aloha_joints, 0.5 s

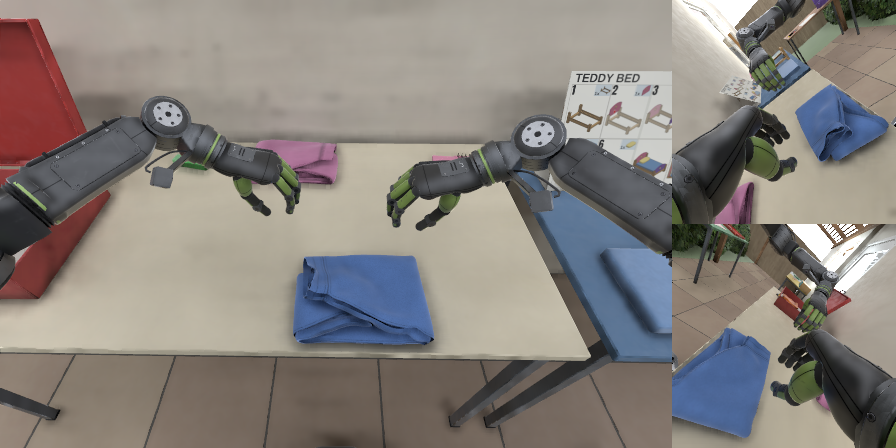R joints 68 49 -68 88 123 -64 -64, 489 -131 189, 0 32 -95, 1 95 32, 30, tips 15 24 124, 21 70 125, 4 70 125, -12 70 122, -28 71 109. L joints 74 40 -73 76 122 -67 -66, 527 108 185, -1 -26 -97, 2 97 -26, 30, tips 15 -25 124, 21 -70 125, 4 -69 125, -13 -70 122, -28 -72 109. Torso joints 426. Base. Head 0 48. Camera 103 -3 614, 67 0 -74, 0 -100 0
[1.284, 0.691, -1.271, 1.318, 2.134, -1.171, -1.156, 0.31, 0.015, -0.025, 0.124, 0.021, -0.070, 0.125, 0.004, -0.069, 0.125, -0.013, -0.070, 0.122, -0.028, -0.072, 0.109, 1.184, 0.847, -1.186, 1.530, 2.143, -1.110, -1.111, 0.32, 0.015, 0.024, 0.124, 0.021, 0.070, 0.125, 0.004, 0.070, 0.125, -0.012, 0.070, 0.122, -0.028, 0.071, 0.109, 0.426, 0.000, 0.000, 0.000, 0.001, 0.837]

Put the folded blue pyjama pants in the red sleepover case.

[1.283, 0.692, -1.270, 1.318, 2.135, -1.172, -1.157, 0.31, 0.015, -0.025, 0.125, 0.021, -0.070, 0.125, 0.004, -0.069, 0.125, -0.013, -0.070, 0.122, -0.028, -0.072, 0.109, 1.185, 0.846, -1.187, 1.531, 2.142, -1.109, -1.110, 0.32, 0.015, 0.024, 0.124, 0.021, 0.070, 0.125, 0.004, 0.070, 0.125, -0.013, 0.069, 0.122, -0.028, 0.072, 0.110, 0.426, -0.002, -0.035, 0.000, 0.002, 0.837]
